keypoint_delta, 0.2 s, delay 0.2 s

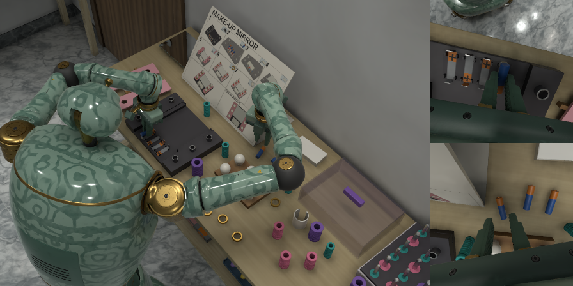R 158 1362 1063, 0 100 -1, 86 -1 -51, 26. L -225 1394 1127, -10 99 -8, -62 0 79, 12. Base. Camera 1438, 0 79 61, 100 0 0

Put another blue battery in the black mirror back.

R499557498501500501501501501 L502505501509501491493501511 B500500500
